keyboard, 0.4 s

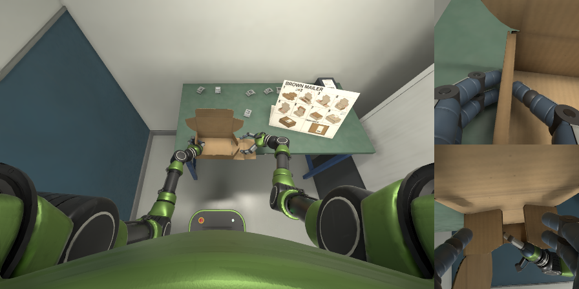R 158 868 460, -85 53 -1, 1 0 -100, 78, tips 0 -48 146, 12 47 147, -12 48 147. L -130 878 488, -3 60 80, 100 2 2, 9, tips 0 12 145, 12 -13 146, -12 -13 146. Base. Head 0 62. Camera 912, 0 88 47, 100 0 0

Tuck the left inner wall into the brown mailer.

L> z28 thumb 0 14 1 index 0 -12 0 middle 0 -11 0
